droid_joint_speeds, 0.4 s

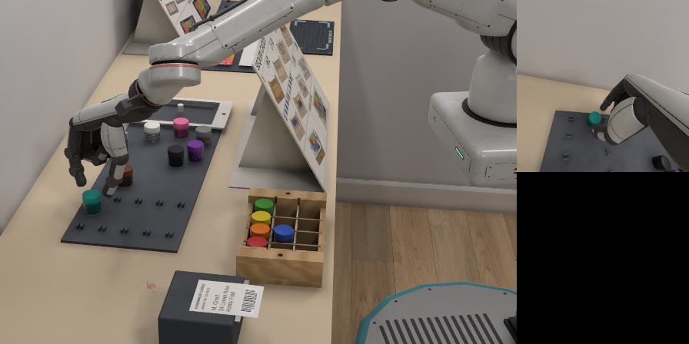R joints -15 58 56 -54 49 70, 900 146 64, 13 9 -99, 78 -62 5, 23, tips 21 35 177, 22 98 178, 9 62 105, -14 57 94, -30 56 84. Torso joints 523. Base. Camera 801 1549 859, -13 -86 -49, -99 13 2

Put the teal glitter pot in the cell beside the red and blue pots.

[0.01, 0.03, 0.00, 0.01, -0.04, 0.03, 0.83, 0.000, 0.000, 0.000, 0.000, 0.000, 0.000, 0.000, 0.000, 0.000, 0.000, 0.000, 0.000, 0.000, 0.000, 0.000, 0.000, 0.000, 0.000, 0.000]
